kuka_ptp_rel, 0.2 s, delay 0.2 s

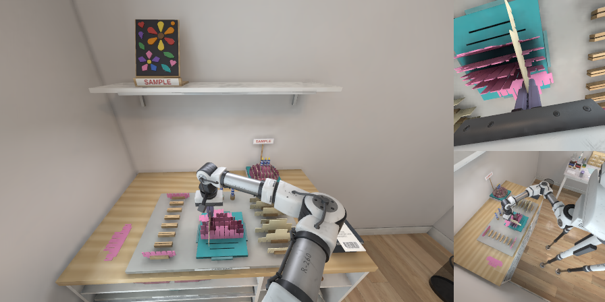R joints 49 92 -92 110 -89 87 -119, 710 52 85, 0 1 -100, 0 100 1, 1. Torso joints 675. Base. Camera 261 -3 653, 87 -3 -49, -4 -100 0

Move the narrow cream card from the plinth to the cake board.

PTP_REL {A1 0.02, A2 0.23, A3 0.30, A4 -0.01, A5 0.32, A6 0.21, A7 -0.04}
GRIP(0.4)
